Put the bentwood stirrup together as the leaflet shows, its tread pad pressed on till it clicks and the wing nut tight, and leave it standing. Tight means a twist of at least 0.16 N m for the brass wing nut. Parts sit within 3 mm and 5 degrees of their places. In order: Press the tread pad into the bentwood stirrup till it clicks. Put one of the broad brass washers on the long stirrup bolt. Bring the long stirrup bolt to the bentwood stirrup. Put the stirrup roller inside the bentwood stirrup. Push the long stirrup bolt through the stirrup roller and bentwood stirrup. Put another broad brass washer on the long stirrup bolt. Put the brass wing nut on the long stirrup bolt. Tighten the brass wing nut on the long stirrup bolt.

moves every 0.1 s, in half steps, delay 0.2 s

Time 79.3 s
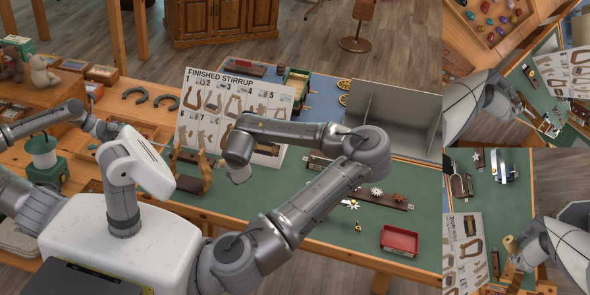C539 R515745535467540586536589472007t516536633i517569635m507548568r489547560e590675463 L438758577597501474492406467000t517460633i518438635m507452568r489453560e334723509

R442508479493516536500t503540480e488520525 Lt500462479
R439510481493518536500t503539480 Lt500462479
R437516485493518536500t503539480 Lt500462479
R434526496493516532500t503539480 Lt500462479
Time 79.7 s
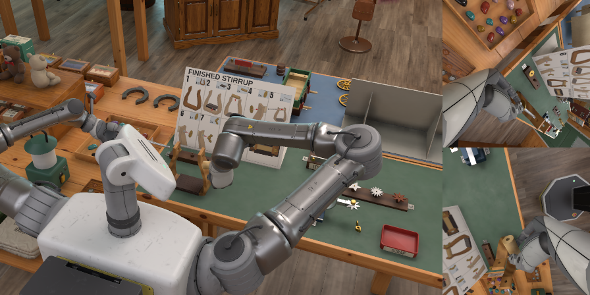C539 R503747531469536588509593465007t516536633i517569635m507548568r489547560e587679469 L438758577597501474492406466000t517460633i518438635m507452568r489453560e334723509

R428542516494514528500t503539480 Lt500462479
R429560534494510522500t503539480e453558562 Lt500462479
R438570549t503539480 Lt500462479
R449568552502500504500t503539480i509454473 Lt500462479
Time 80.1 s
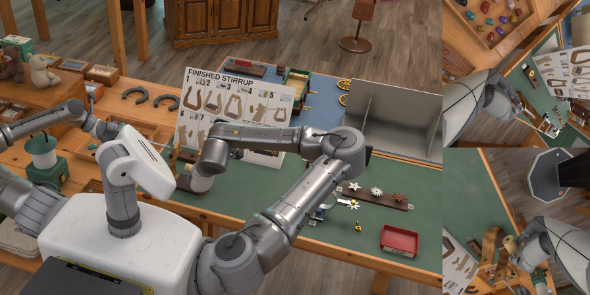C539 R488755535472535589487591460007t516536633i517569635m507548568r489547560e580689480 L438758577597501474492406467000t517460633i518438635m507452568r489453560e334723509

R464556543t503539480 Lt500462479
R478538528t503539480 Lt500462479
R491518513t503539480 Lt500462479
Rt502539480 Lt500462479
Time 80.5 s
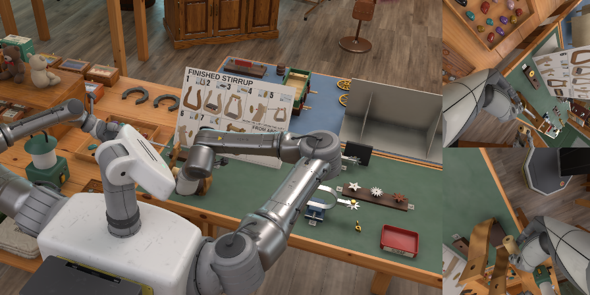C539 R479767544472534590485591461007t516536633i517569635m507548568r489547560e571699488 L438758577597501474492406467000t517460633i518438635m507452568r489453560e334723509

Rt502539480 Lt500462479
Rt502539480 Lt500462479
Rt502539480 Lt500462479
Rt502539480 Lt500462479
Rt502539480 Lt500462479
Rt502539480 Lt500462479
R504498496t502539480 Lt500462479
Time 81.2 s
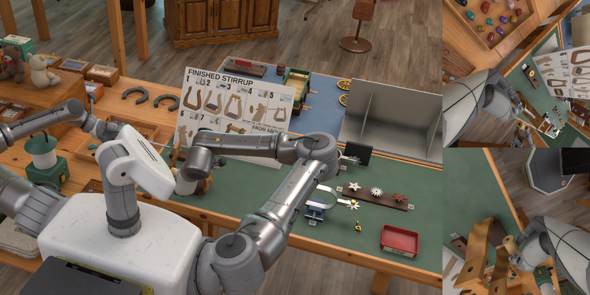C539 R479768545472534590485591461007t516536633i517569635m507548568r489547560e571700489 L438758577597501474492406467000t517460633i518438635m507452568r489453560e334723509

Rt502539480 Lt500462479
Rt502539480 Lt500462479
R502498498t502539480 Lt500462479
Rt502539480 Lt500462479
R502498500t502539480 Lt500462479
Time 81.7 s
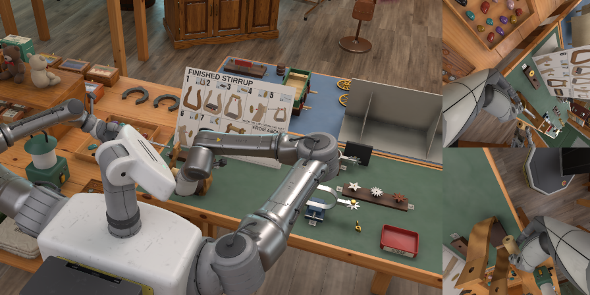C539 R480768545472534590485591461007t516536633i517569635m507548568r489547560e571700488 L438758577597501474492406467000t517460633i518438635m507452568r489453560e334723509

R507496515t502539480 Lt500462479
R511494531498500498500t502539480 Lt500462479
R516494546t502539480e494494503 Lt500462479
R516492550500498498500t502539480 Lt500462479
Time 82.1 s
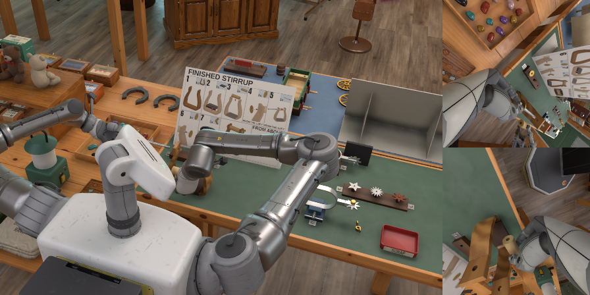C539 R481768548472535590486591460007t516536633i517569635m507548568r489547560e571700488 L438758577597501474492406467000t517460633i518438635m507452568r489453560e334723509

R516488544t502539481 Lt500462479
R513484533500498498500t502539481 Lt500462479
R508480519t502539481 Lt500462479
R503478508t502539481 Lt500462479
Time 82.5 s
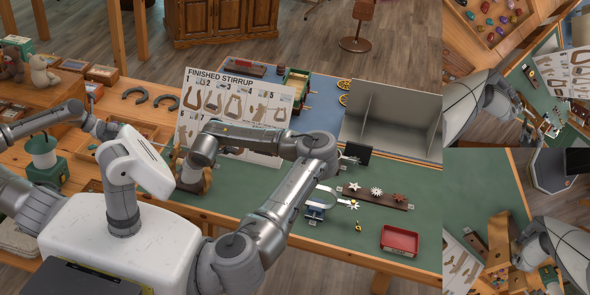C539 R484766558472536589487591460007t516536633i517569635m507548568r489547560e571699489 L438758577597501474492406467000t517460633i518438635m507452568r489453560e334723509

R504478502t502539481 Lt500462479
R504478500t501539481 Lt500462479
R502480498t501538481 Lt500462479
R500482496t501538481 Lt500462479
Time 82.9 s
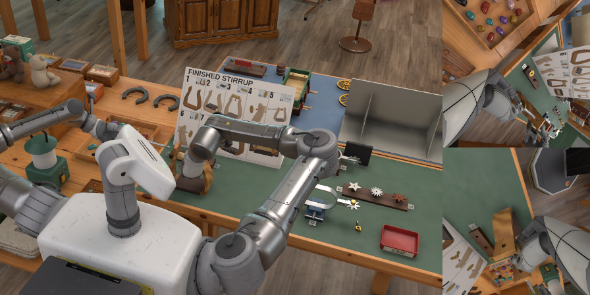C539 R484762560471536589488591460007t516536633i517569635m507548568r489547560e571697488 L438758577597501474492406467000t517460633i518438635m507452568r489453560e334723509

R500484496t501538481 L506498495498500498500t500462479
R500482496t501538481 L513498491498500496500t500462479
R500482498t501538481 L515500489498500496500t500462479
R500482498t501538481 L515500489498500496500t500462479
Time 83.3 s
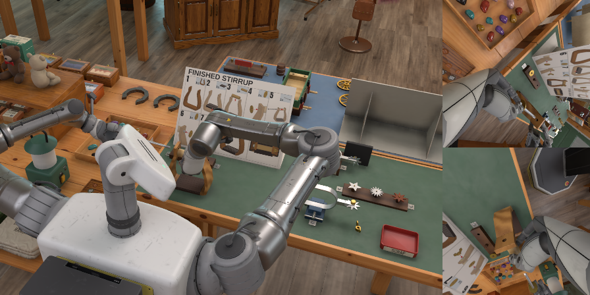C539 R484759559471536589488591460007t516536633i517569635m507548568r489547560e571695488 L439758576597500474491406467000t517460633i518438635m507452568r489453560e334724509

Rt501538481 Lt500462479
R500494496t501538481 Lt500462479
Rt501538481 Lt500462479
Rt501538481i509453472 L502498496t500462479
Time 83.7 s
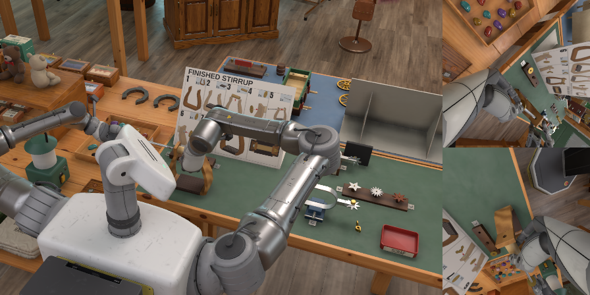C539 R484757560471536589488591460007t516536633i517569635m507548568r489547560e571694488 L441758575597498474489406468000t517460633i518438635m507452568r489453560e334725509

Rt501538481 Lt500462479
Rt501538481 Lt500462479
Rt501538481 Lt500462479
Rt501538481 Lt500462479
Rt501538481 L502496496t500462479
Rt501538481 Lt500462479
Rt501538481 Lt500462479
Rt501538481 Lt500462479
Rt501538481 Lt500462479
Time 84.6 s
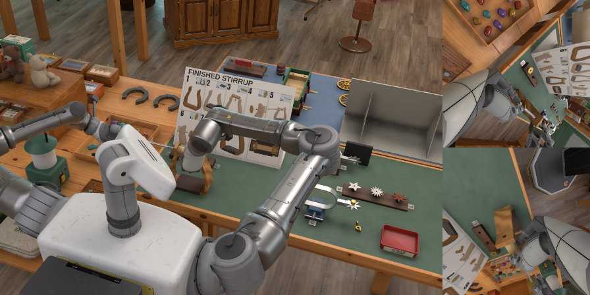C539 R484756560471536589488591460007t516536633i517569635m507548568r489547560e571694488 L441758575597498474489406468000t517460633i518438635m507452568r489453560e334724509

Rt501538481 Lt500462479
R502498498500498500500t501538481 L502498496500498500500t500462479
R504498498500494500500t501538481 L502496494500496500500t500462479
R506498499t501538481 L503496492500496500500t500462479
Rt501538481 L503496490502496500500t500462479
Rt501538481 L503498492t500462479
Rt501538481 L502498494500498500500t500462479
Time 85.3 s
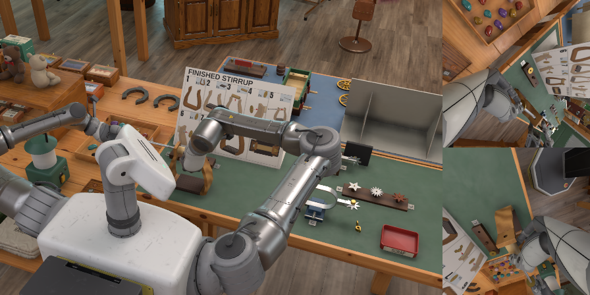C539 R485756560469536588489591459007t516536633i517569635m507548568r489547560e572695487 L441758575597498476490406468000t517460633i518438635m507452568r489453560e333723508

Rt501538481 Lt500462479
Rt501538481 Lt500462479
Rt500538481 Lt500462479
Rt500538481 Lt500462479
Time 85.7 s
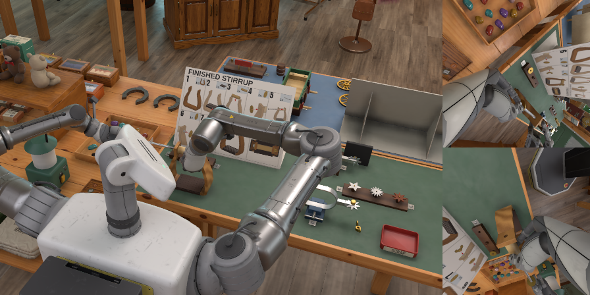C539 R485756560469536588489591459007t516536633i517569635m507548568r489547560e572695487 L442758574597498477490406468000t517460633i518438635m507452568r489453560e333723508

Rt500538481 Lt500462479
Rt500538481 Lt500462480
R500496496t500538481 L504498494t500462480
Rt500538481 L506498495t500462479
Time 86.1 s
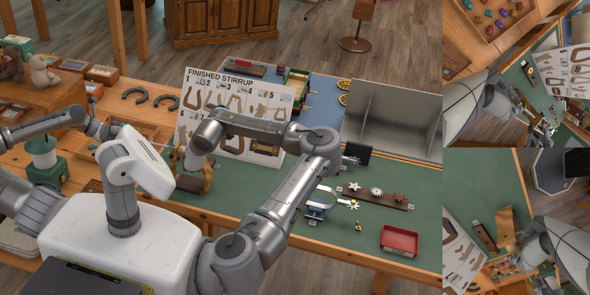C539 R485756560469536588489591459007t516536633i517569635m507548568r489547560e572695487 L442758574597498477490406468000t517460633i518438635m507452568r489453560e333723508

Rt500538481 L506498495500502500500t500462479
Rt500538481 L508496495t500462479
Rt500538481 L508496495t500462480
Rt500538481 L506496495t500462480
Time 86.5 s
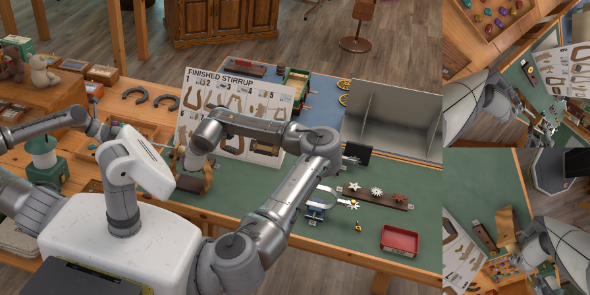C539 R485756560469536588489591459007t516536633i517569635m507548568r489547560e572694487 L443758574597498476490406468000t517460633i518438635m507452568r489453560e333724508

Rt500538481 Lt500462479
Rt500538481 L502498496t500462479
Rt500538481 Lt500462479
Rt500538481 Lt500462480
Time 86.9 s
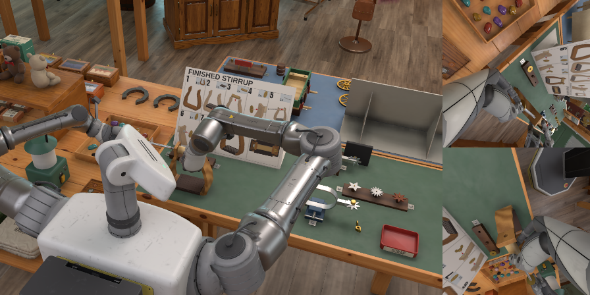C539 R485756560469536588489591459007t516536633i517569635m507548568r489547560e572694487 L444758573597498477490406468000t517460633i518438635m507452568r489453560e333724508

Rt500538481 Lt500462480
Rt500538481 Lt500462479
Rt500538481 L502496496t500462479
Rt500538481 L504496496t500462479
R502500496t500538481 L508496495t500462480
Rt500538481 L510498495500498500500t500462480
Rt500538481 L510498495t500462479
Rt500538481 L508498495t500462479
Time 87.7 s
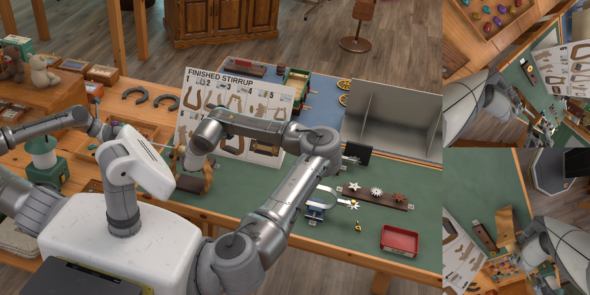C539 R485756560469536588489591459007t516536633i517569635m507548568r489547560e572695487 L445758573597498477490406468000t517460633i518438635m507452568r489453560e334724509

Rt500538481 L506496495t500462479
Rt500538481 Lt500462480
Rt500538481 Lt500462480
Rt500538481 Lt500462479
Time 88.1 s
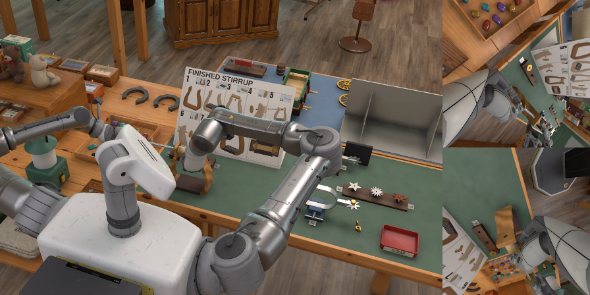C539 R485756560469536588489591459007t516536633i517569635m507548568r489547560e572695487 L446758573597498477490406468000t517460633i518438635m507452568r489453560e334723509

Rt500538481 Lt500462479
Rt500538481 Lt500462479
Rt500538481 Lt500462480
Rt499538481 L502498496t500462480
R500496496t499538481i509453471 L504498496t500462480
Rt499538481 L506498497t500462479
Rt499538481 L506498497502502500500t500462479
Rt499538482i509453472 L508498497t500462480
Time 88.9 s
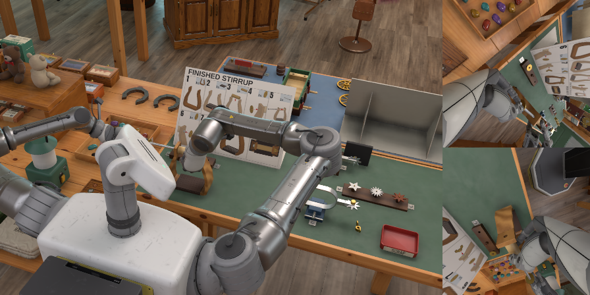C539 R485756560469536588489591459007t516536633i517569635m507548568r489547560e572694487 L446758573597498477490406468000t517460633i518438635m507452568r489453560e334724509

Rt499538482 L508498495t500462480
Rt499538482 L508498495t500462480
Rt499538481 L508498495t500462479
Rt499538481 L508498495t500462479
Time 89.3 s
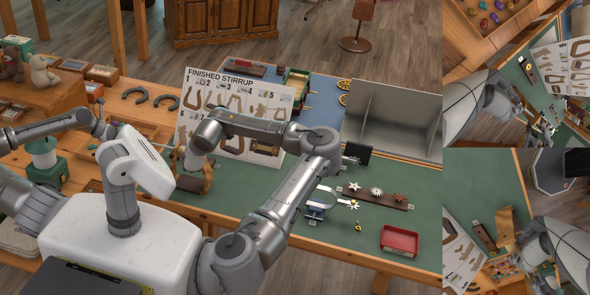C539 R485756560469536588489591459007t516536633i517569635m507548568r489547560e572694487 L448758572597498477490406467000t517460633i518438635m507452568r489453560e335724510

Rt499538481 Lt500462480
Rt499538481 Lt500462480
R500498496500498502500t499538481 Lt500462480
Rt499538481 Lt500462479
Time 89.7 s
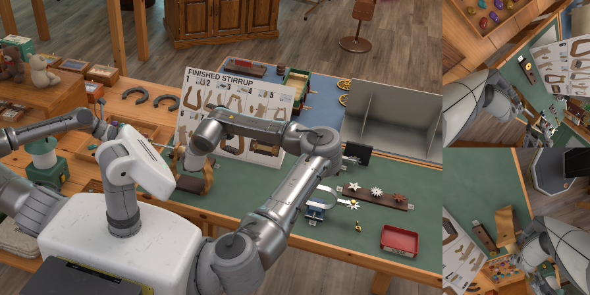C539 R485756559469536588489591459007t516536633i517569635m507548568r489547560e572694487 L448758572597498477490406467000t517460633i518438635m507452568r489453560e335724510

Rt499538481 Lt500462479
Rt499538481 Lt500462480
Rt499538481 L502496496t500462480
Rt499538481 L498496498t500462480
Rt499538481 L496496498t500462479
Rt499538481 L494496499t500462479
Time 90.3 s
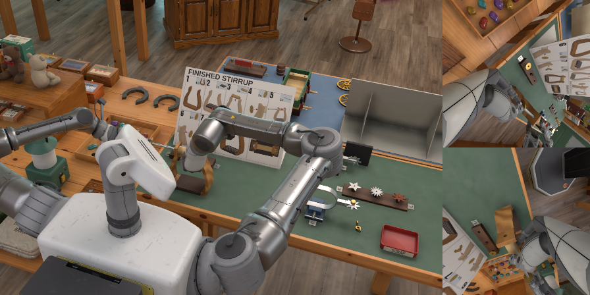C539 R485756559468536588489590459007t516536633i517569635m507548568r489547560e573695487 L448758572597498477490406467000t517460633i518438635m507452568r489453560e335724510

Rt499538481 Lt500462480
Rt499538481 L500496498t499462480
Rt499538481 L506498495t499462480
Rt499538481 L508498495t499462479
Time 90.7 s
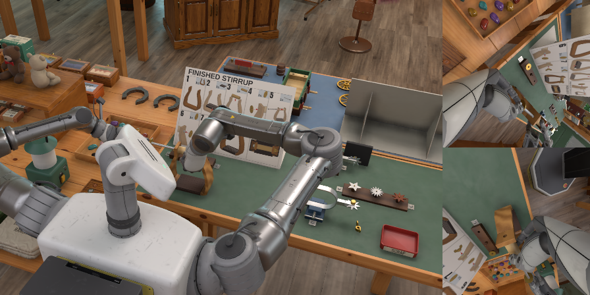C539 R485756559468536588489590459007t516536633i517569635m507548568r489547560e573695487 L447758572597498477490406467000t517460633i518438635m507452568r489453560e335724510

Rt499538481 L508498495t499462479
Rt499538481 Lt499462479
Rt499538481 Lt499462480
Rt499538481 Lt499462480
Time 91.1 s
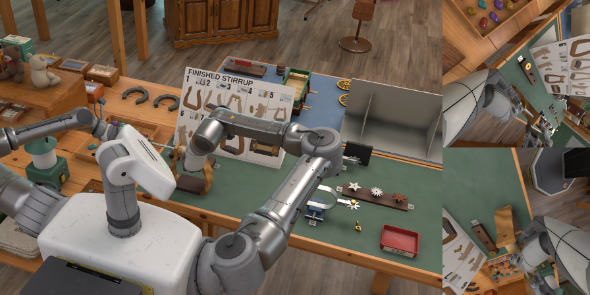C539 R485756559468536588489590459007t516536633i517569635m507548568r489547560e573695487 L449758572597498477490406467000t517460633i518438635m507452568r489453560e335724510

Rt499538481 Lt499462480
Rt499538481 Lt499462479
Rt499538481 Lt499462479
Rt499538481 L502496496t499462479
R500498498t499538481 L506498495t499462480
Rt499538481 L508498495500498500500t499462480
R502498498t499538481 L510498495t499462479
R502498498t498538481 L508496495t499462479
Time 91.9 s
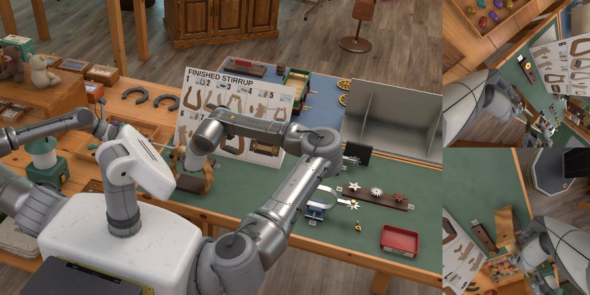C539 R484756559468536588489590459007t516536633i517569635m507548568r489547560e573695487 L449758572597498477490406467000t517460633i518438635m507452568r489453560e335724510

Rt498538481 L510498495t499462480
Rt498538481 L508498495t499462480
Rt498538481 Lt499462480
Rt498538481 Lt499462479
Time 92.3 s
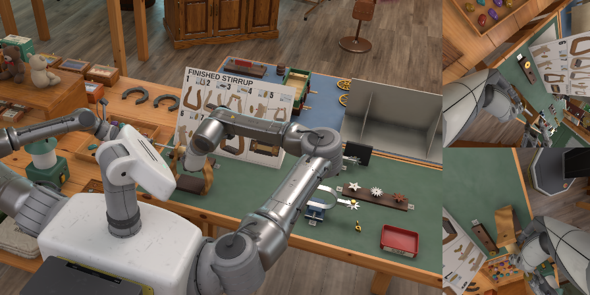C539 R485756560468536588489590459007t516536633i517569635m507548568r489547560e573695487 L451758571597498477491406467000t517460633i518438635m507452568r489453560e336724511

Rt498538481 Lt499462479
Rt498538481i509453471 Lt499462480
Rt498538481 Lt499462480
Rt498538481 Lt499462480
Rt498538481 L502498496t499462479
Rt498538481 L506498497t499462479
Rt498538481 L513496493500502500500t499462480
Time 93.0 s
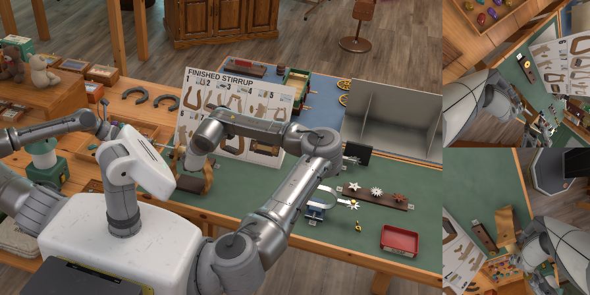C539 R485756560468536588489590459007t516536633i517569634m507548568r489547560e573695487 L451758571597498477491406467000t517460633i518438635m507452568r489453560e336724511

Rt498538481 L523496490t499462480
Rt498538481 L529498488t499462480
Rt498538481 L533498487t499462479
Rt498538481 L533498487t499462479
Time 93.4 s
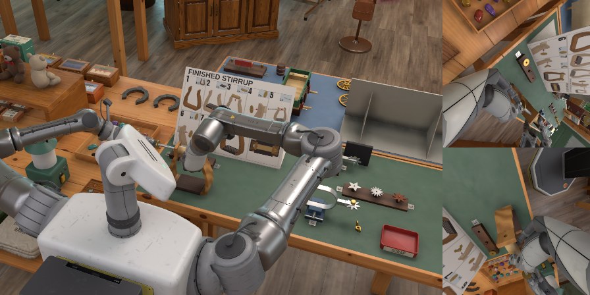C539 R485756560468536588489590459007t516536633i517569634m507548568r489547560e573695487 L455758570597498476490406467000t517460633i518438635m507452568r489453560e337725512

Rt498538481 L533498487t499462480
Rt498538481 L529498486t499462480
Rt498538481 L523496490t499462480
Rt498538481 L517496491t499462479
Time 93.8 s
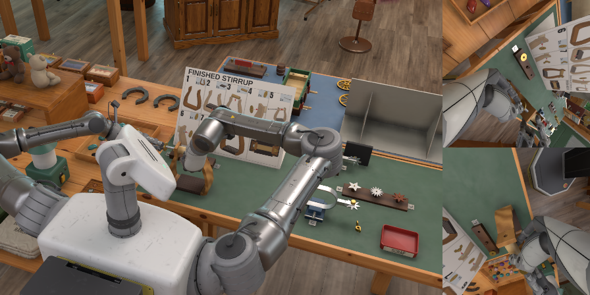C539 R485756560468536588489590459007t516536633i517569634m507548568r489547560e573695487 L462758568597498476490406468000t517460633i518438635m507452568r489453560e340726515

Rt498538481 L513498493t499462479
Rt498538481 L511498493t499462479
Rt498538481 L508498495t499462480
Rt498538481 L506498495t499462480e509498509
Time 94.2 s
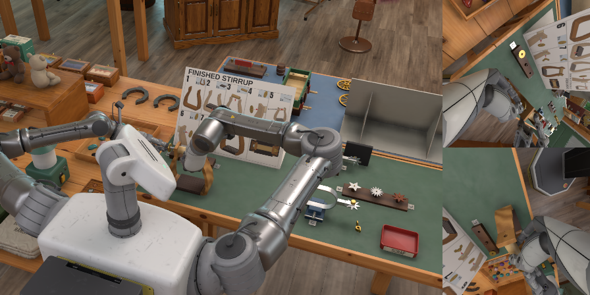C539 R485756560468536588489590459007t516536633i517569634m507548568r489547560e573695487 L464758567597498476490406467000t517460633i518438635m507452568r489453560e341727516

Rt498538481 L504498496t499462480
Rt498538481 Lt499462479
Rt498538481 Lt499462479
Rt498538481 Lt499462479
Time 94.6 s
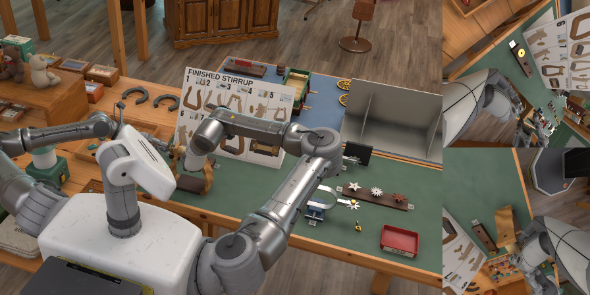C539 R485756560468536588489590459007t516536633i517569634m507548568r489547560e573695487 L465758566597498476490406467000t517460633i518438635m507452568r489453560e341726516

Rt498538481 Lt499462480
Rt498538481 Lt499462480
Rt498538481 L504498496t499462479
Rt498538481 L508498495t499462479
Rt497538481 L515498491t499462479
Rt497538481 L517498491t499462479
Rt497538481 L513498493t498477491i505529486
Rt497538481 L506498495t500498499i501503499
